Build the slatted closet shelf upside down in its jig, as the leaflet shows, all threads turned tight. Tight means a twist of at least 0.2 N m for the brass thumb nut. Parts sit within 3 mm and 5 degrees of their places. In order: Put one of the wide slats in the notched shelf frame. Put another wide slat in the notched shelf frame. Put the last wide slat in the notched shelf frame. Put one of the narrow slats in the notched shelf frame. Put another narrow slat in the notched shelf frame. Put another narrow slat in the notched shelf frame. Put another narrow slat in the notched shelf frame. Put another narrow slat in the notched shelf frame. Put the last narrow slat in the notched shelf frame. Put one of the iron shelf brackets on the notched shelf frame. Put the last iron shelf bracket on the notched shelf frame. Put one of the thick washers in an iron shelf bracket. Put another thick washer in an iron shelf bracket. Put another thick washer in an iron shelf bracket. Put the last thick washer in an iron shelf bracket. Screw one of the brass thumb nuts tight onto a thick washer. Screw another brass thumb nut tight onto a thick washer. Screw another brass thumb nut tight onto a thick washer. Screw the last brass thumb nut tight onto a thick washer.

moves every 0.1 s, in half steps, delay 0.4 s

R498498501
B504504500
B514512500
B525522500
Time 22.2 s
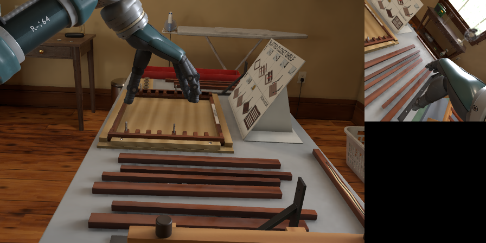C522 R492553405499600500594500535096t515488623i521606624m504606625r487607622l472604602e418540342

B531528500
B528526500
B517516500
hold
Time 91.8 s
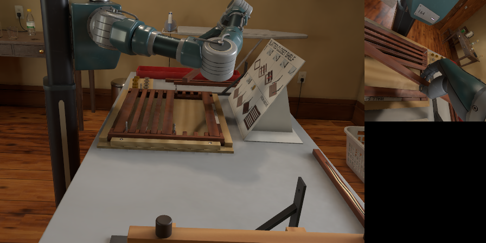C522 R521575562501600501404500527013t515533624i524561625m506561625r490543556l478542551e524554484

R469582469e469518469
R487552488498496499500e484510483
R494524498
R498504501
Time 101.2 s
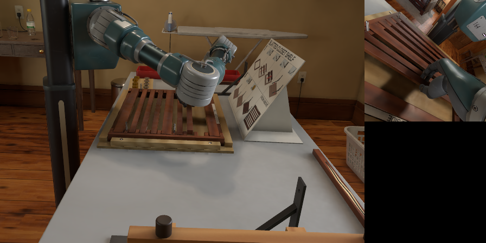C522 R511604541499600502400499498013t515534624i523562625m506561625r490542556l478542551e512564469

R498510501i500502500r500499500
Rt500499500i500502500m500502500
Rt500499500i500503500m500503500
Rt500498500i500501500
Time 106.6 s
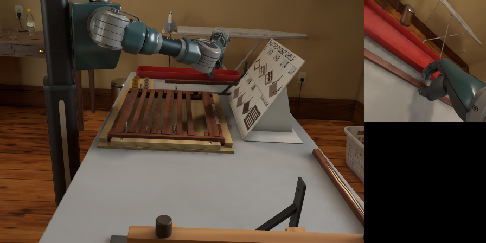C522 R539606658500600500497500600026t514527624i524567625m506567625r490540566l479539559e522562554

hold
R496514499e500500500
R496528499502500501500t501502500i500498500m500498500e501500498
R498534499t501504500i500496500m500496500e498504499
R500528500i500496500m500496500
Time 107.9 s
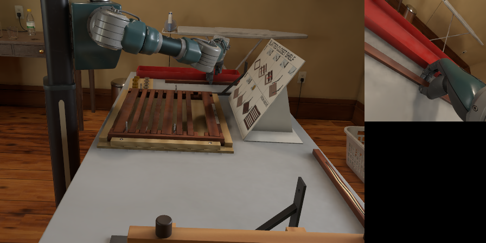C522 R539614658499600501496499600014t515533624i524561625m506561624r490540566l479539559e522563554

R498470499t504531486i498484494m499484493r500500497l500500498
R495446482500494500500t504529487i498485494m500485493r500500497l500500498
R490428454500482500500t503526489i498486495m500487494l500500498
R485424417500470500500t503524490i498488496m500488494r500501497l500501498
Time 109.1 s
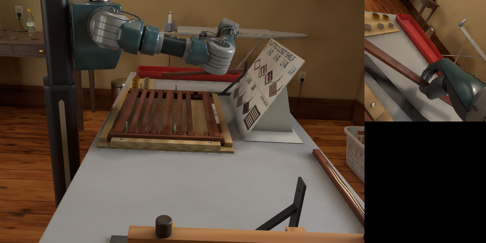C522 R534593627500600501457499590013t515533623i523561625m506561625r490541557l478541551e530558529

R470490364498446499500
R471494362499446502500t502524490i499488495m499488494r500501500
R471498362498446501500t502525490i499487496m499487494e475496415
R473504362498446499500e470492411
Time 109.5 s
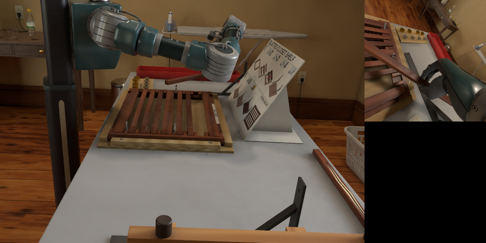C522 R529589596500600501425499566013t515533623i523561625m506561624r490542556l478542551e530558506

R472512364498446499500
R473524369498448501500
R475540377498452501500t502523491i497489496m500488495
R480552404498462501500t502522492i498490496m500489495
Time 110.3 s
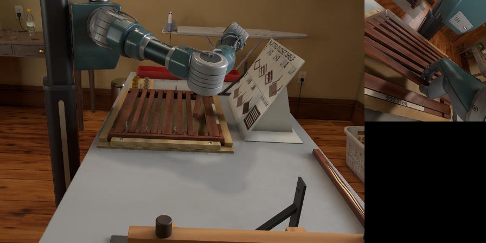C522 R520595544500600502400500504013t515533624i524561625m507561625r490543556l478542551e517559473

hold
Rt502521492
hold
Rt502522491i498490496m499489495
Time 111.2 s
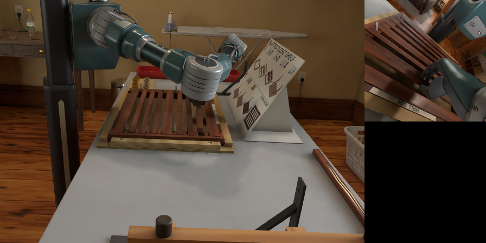C522 R519601541499600501400499499013t515533623i523561625m506560624r490543556l478542551e515560471

R497516503i498488496
R498514499
R499512496t502524490i498489496m500488494
R498508493498500499500t501518494i498492497m500491496
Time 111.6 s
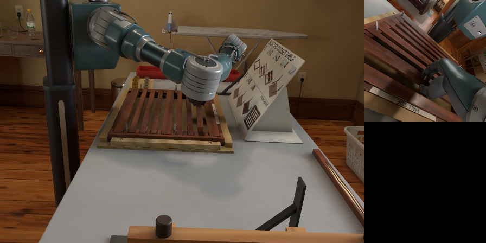C522 R519602541500600501400500498012t515533624i524561625m506560624r490543556l478542551e515561471

R497510495496500501500t500506498i499497499m500497499
R498512499496500501500t500499500i500501500m499500500
R498510501t500499500m499501500
R498502501498500499500t500499500i500502500m500502500
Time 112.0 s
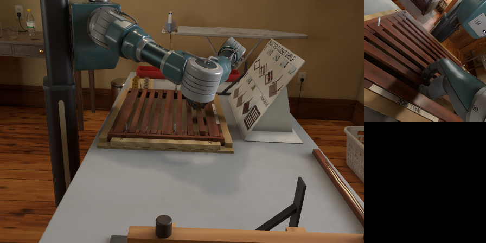C522 R519605541500600501400500497013t515533624i524561625m506560624r490543556l478542551e515562471

Rt500498500i500502500m500503500
Rm500503500
hold
Rt500498500m500503501
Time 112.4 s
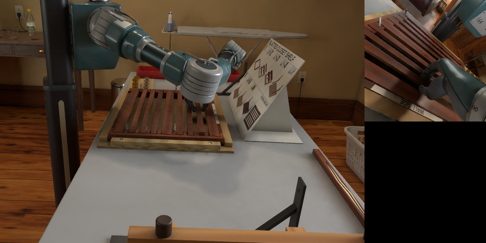C522 R519607540499600499400499497016t515531624i524562625m506561624r490543556l478542551e515562472

Rm500504501
R497490503t500497500i500501500m500505501
R498470506500502500500m500505501e506484502
R502448530500516500500
R509432567499536502500i500501500m500500501r500500503l500499501
R516430602499556504500i500501500r500499504l501498505
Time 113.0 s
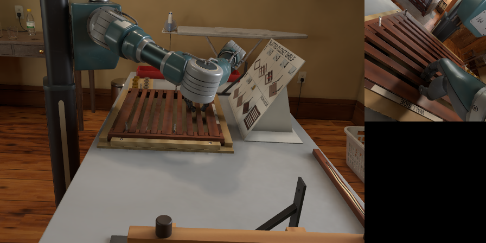C522 R519607540500600498400499497019t515530623i524564625m506563624r490543556l478542551e515562472

R524436620498570506500t500499501i500501500r500496505l500499504
R527446621498578506500r500498505l501499506e530488551
R531454616497580505500r500501504e526484549
R535460609497582505500i499501500r500501503l501499503e522480541
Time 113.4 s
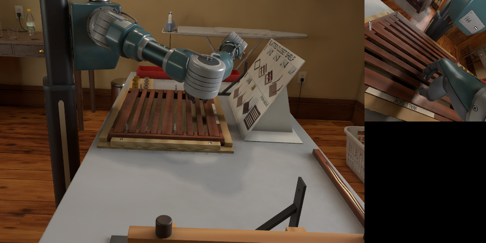C522 R520596549498600498401499513024t515528623i524565625m506567625r490543558l478541552e520559478

R536464605495582505500r500500502
R540466598495580505500l500500501
R541468592493580504500r500499501
R544470584493580504500
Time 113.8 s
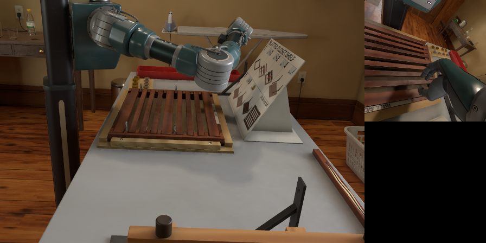C522 R525587570494600497417496556025t515527624i524566625m506567626r490541563l479540558e525557487

R545472580491580504500
R549474573489580503500
R552476570489580503500e514452547
R553478564487580503500e511454551
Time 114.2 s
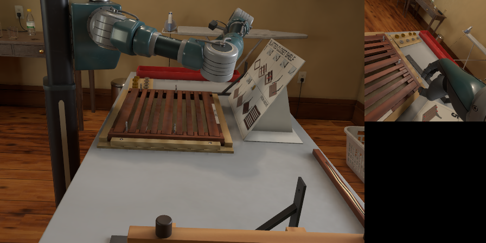C522 R534579592487599497465498594026t515527624i523567625m506567626r490540566l478539559e529552497

R555478556486580505500e511452561
R557480551484580504500
R558484545482580504500
R560486539481578503500
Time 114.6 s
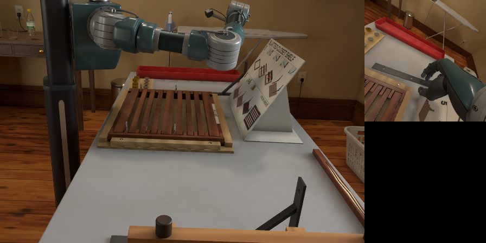C522 R544574606482598497519506598026t515527624i523567625m506567626r490540566l479539560e532543507

R564488532481578503500
R568494525481578503500
R568502516478576504500e481468594
R558512507481564503500
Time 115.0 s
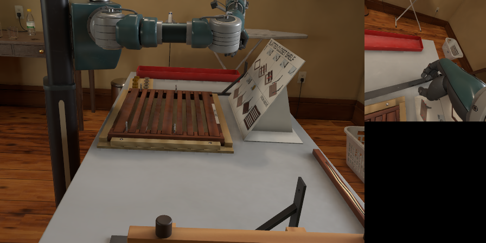C522 R555570616476597498566518573026t515527624i523567625m506567626r490540566l479539560e533534522

R543522501485548502500
R524526496490528499500
R509516496
hold
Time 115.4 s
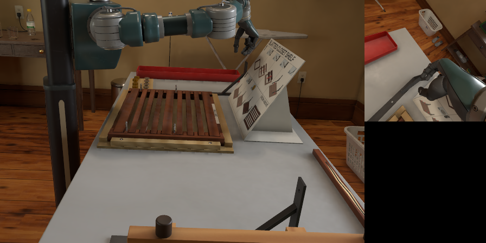C522 R567570621472596498590527533026t515527624i523567625m506567626r490540566l479539560e531529535

R498500499500500500500
hold
hold
hold
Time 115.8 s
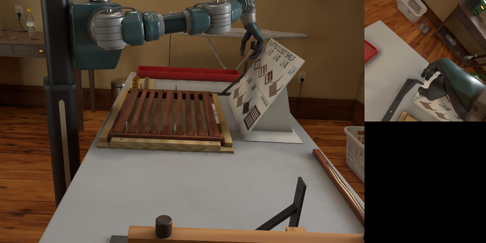C522 R573573621471596497595529509026t515527624i523567625m506567626r490540566l479539560e528529544

R496498501
hold
R495498503
hold
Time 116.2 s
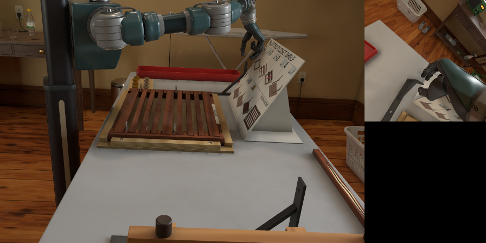C522 R573573621470595497595530509026t515527624i523567625m506567626r490540566l479539560e528529544

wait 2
R499520498
R499542498
R499564498
R496566499t500503500i500498500m500497500
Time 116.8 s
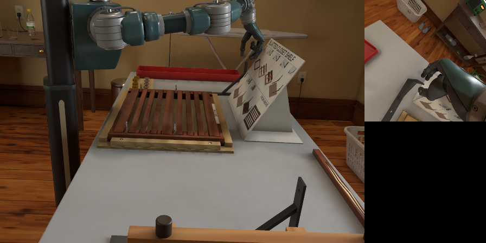C522 R573573621471596497595530509026t515527624i523567625m506567626r490540566l479539560e528529544

R496558501t500505500i500496500m500495500
R496540501t500505500m500494500
R498520501t500505500i500496500m500494500
Rt500505500i500496500m500494500
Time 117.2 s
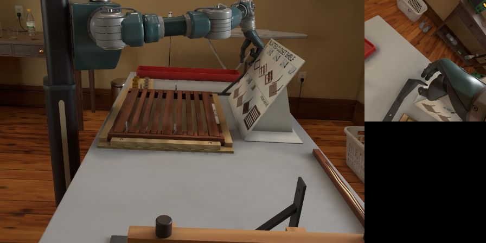C522 R574582621470595497595530509025t515527624i523567625m506567626r490540566l479539560e529533543

Rt500505500i500496500m500494500
Rt500505500i500496500m500494500
Rt500505500i500496500m500499499
Rt500501500i500496500
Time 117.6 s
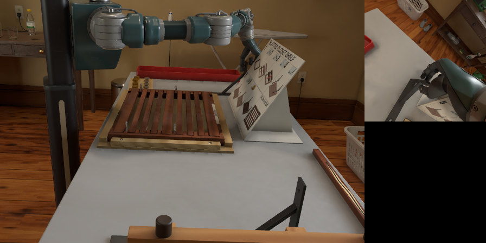C522 R573590621470595497595530509011t515534625i523561625m506558626r490540566l479539560e530538543

Rt500500499i500495500
Rt500502499i500498500
Rt502518493i499494497m500492496r500500499l500500499
Rt504534484i497486493m499485492r500500497l501500497
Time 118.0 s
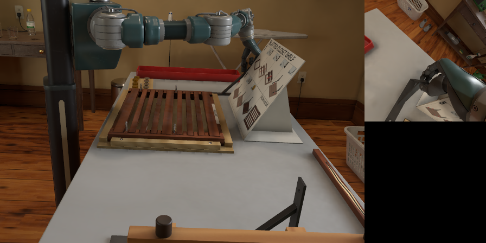C522 R573590621470595497595530509005t515537625i523557625m506556626r490540566l479539560e530538543

Rt506543475i496480490m499480489
Rt506541476r500500497l501501497
R498496499m500480488r500500497
R498490501l500500498
R498484501r500500497l500500498e498488508
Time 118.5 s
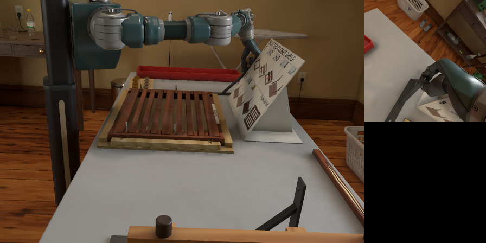C522 R573590621471596497595530509000t515540624i524555625m505555624r490540564l479539558e530538542

R493474504e497484510
R484464504i499480490r500501497l500501498e498480508
R474454505501502504500e498480508
R464446505500502506500e497474503
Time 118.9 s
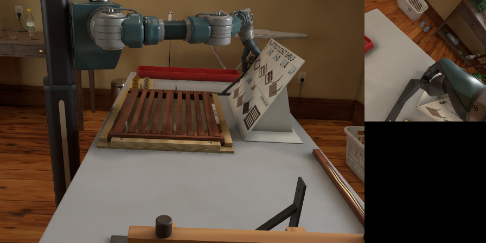C522 R573590621471596497595529509000t515540624i520555625m506555625r490540561l479540555e530538542

R450444501500504508500t505540476i496481490r500501499l500501498
R435448495499504510500
R426450482499504510500
R420454466499504512500i494483491r499501499
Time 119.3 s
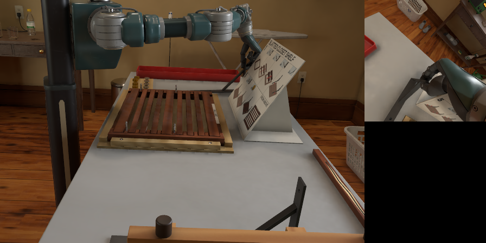C522 R571583622472596498595528508000t515540624i523555625m506556625r490541558l478541553e530533541

R418460449499506512500
R422470435499506512500e508490434
R433482426497504512500e506494425
R445490421497504510500e504500424
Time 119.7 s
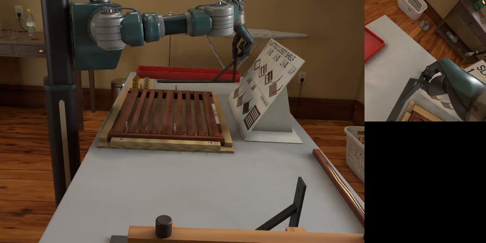C522 R558573619469595499595531506000t515540624i526554624m506556625r490541557l478542551e531529535

R457500428499502510500e502508432
R469506440499502510500t507540476m498478487r500501500
R481510456
R487510470
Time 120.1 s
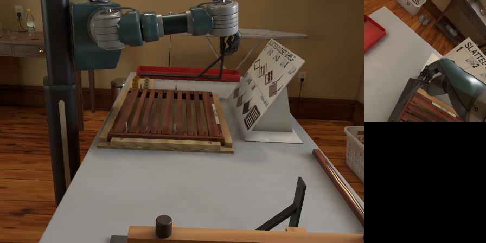C522 R544569606465594499594535503000t515540624i529553624m507556625r490542556l478542551e532527521

R493506481
R494504490i491482491
hold
R498498499498500506500
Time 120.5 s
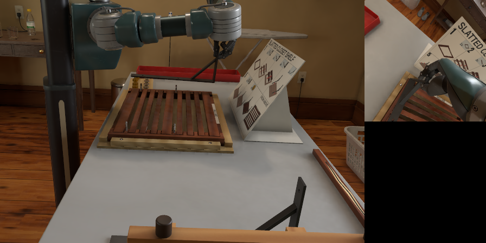C522 R538570594463593500593537501000t516540624i528553624m506556625r490543556l478542551e532529511

R498496501
hold
R498496501500500506500
hold
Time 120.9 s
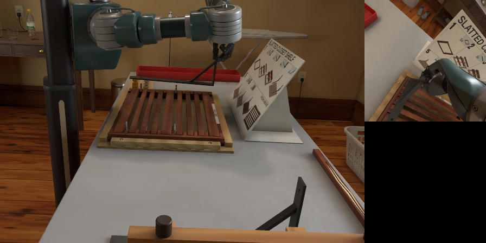C522 R538572592463593500593537501000t516540624i523555624m506556625r490543556l478542551e532530509

hold
hold
hold
R498496501501498504500
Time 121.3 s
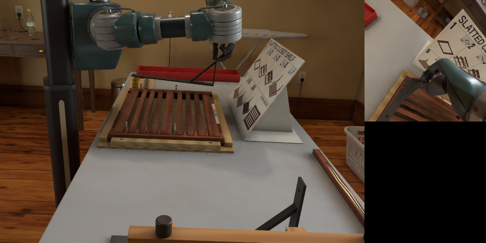C522 R538572592462592499592538501000t517540624i522556625m506555625r490543556l478542551e532530509

R498496501503496505500
R496496501503494505500t504539477
R496498501503492505500
R496498501503492505500
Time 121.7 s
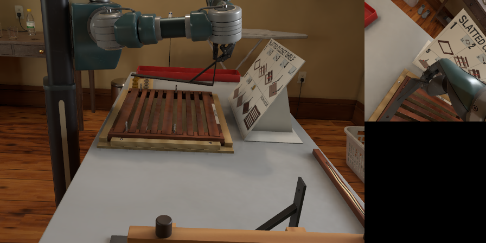C522 R538572592462592499592538501000t517540624i522556625m506555625r490543556l478542551e532530509

R498500501502492507500
R498502501502494507500
R498506501502496507500
R498508501
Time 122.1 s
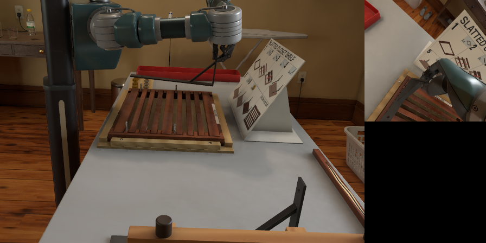C522 R538572592462592499592538505000t516540624i522556625m506555625r490543556l478542551e532530509

R500510500
R500510500
R500508500
R498506501t504539477m499478486
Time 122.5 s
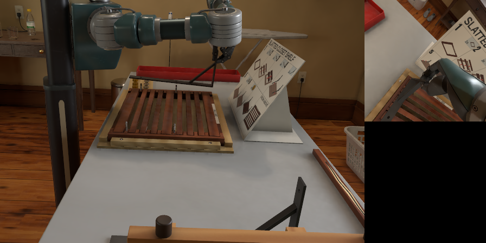C522 R537573592460592499591539510000t516540624i522556625m506555625r490543556l478542551e532532508

R498504501
R498502501500498506500
hold
hold
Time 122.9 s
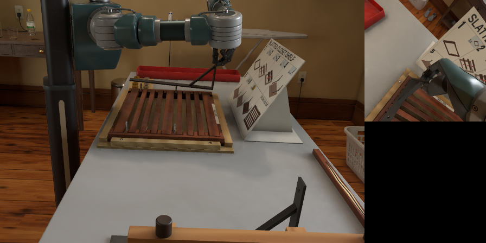C522 R538576592460592499591540510000t516540624i522556625m506555625r490543556l478542551e532534507

hold
R496494501499502504500
R493492502498502501500
R491492502498502499500
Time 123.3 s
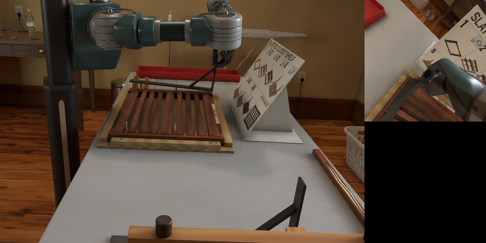C522 R538578592460591499591540511000t516540624i522556625m505555625r490543556l478542551e532534507

R493492502498500499500
R494492500500500500500t503539477
R494492500500500500500
R490502499500500500500
R489514501499500498500
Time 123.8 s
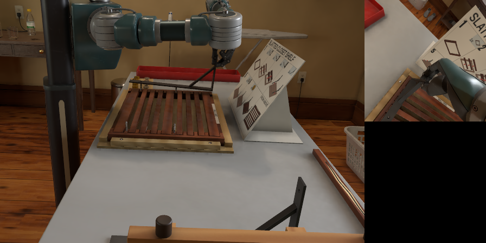C522 R537577593462592499592538510000t516540624i522555625m505555625r490543556l478542551e532533508

R487518501
R487516501500500500500
Rt504537478m499477485
R485508502
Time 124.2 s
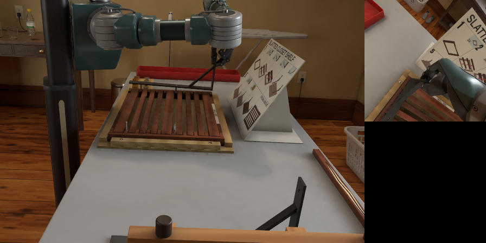C522 R537577592465594499593535510000t515540624i522555625m505555625r490543556l478542551e532533507

hold
hold
R485500502
R485500502497498503500
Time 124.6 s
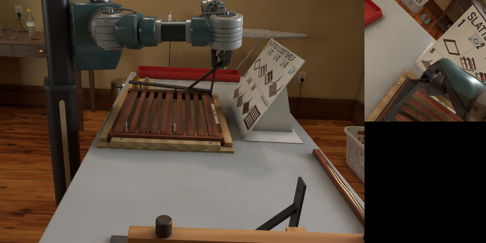C522 R537580592467594500594533509000t514541623i522556625m506556625r490543556l478542551e532534507

R487498503498500501500
R489498503496500501500
R491496502496500501500t504536479m499476484
R491496504496500501500
R489494503496500499500
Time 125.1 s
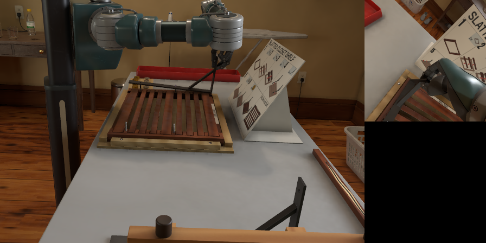C522 R537580592467594499594533508000t514542623i522556625m506556625r490543556l478542551e532534508

R487492503499500498500e499488502
R485490502499498496500
R482492504499498496500
R482500504499498496500
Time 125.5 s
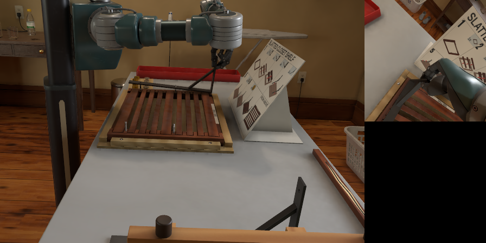C522 R537579593468595497595532507000t514541623i522556625m505556625r490543556l478542551e532533509

R482510504499498496500
R481516503499498498500
R479516503498498499500t504535480
hold
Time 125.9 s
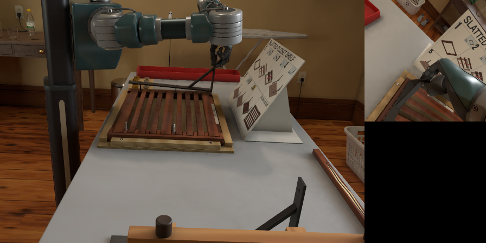C522 R536578593472596497596528507000t514542623i522556625m505556625r490543556l478542551e532531509

Rt507538476m499479488
hold
hold
R483502502499498502500
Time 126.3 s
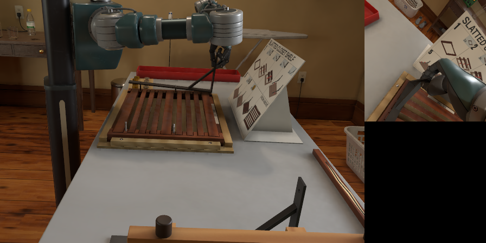C522 R536579593476597498597524506000t514543623i522557625m505556625r490543556l478542551e532531509

R488498499499500502500
R490496497499502502500
R492496498500502500500
R489496501499500498500
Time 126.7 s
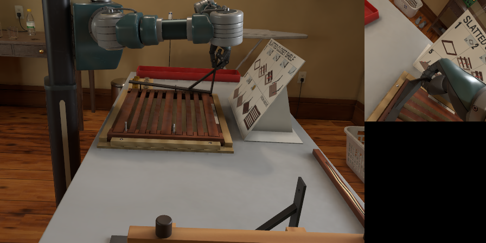C522 R536580593476597497597524506000t515545622i523560626m507559626r490543556l478542551e532532509

R487492503499498498500
R484490504499498496500
R484490504499498496500
R482498504499498496500
